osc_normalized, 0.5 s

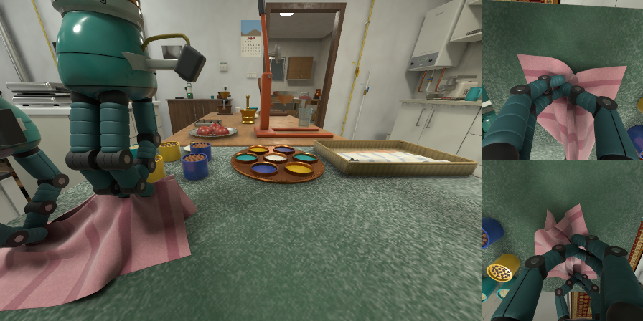R 365 116 87, 1 0 -100, -100 0 -1, 0, tips 0 14 137, 12 21 145, -12 23 145. L 336 246 34, -1 -1 -100, 100 -1 -1, 0, tips 0 5 141, 12 -5 143, -12 -4 145. Base. Head 0 22. Camera 190 0 178, 93 0 -38, 0 -100 0

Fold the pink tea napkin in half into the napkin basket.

[0.000, 0.000, 0.000, 0.000, 0.000, 0.000, 1.00, 0.000, 0.000, 0.000, 0.000, 0.000, 0.000, 0.000, 0.000, 0.000, 0.013, 0.000, 0.105, 0.000, 0.000, 0.000, 1.00, 0.000, -0.006, -0.002, 0.000, 0.000, 0.000, 0.000, 0.000, 0.000, 0.000, 0.000, 0.000, 0.000, 0.000]
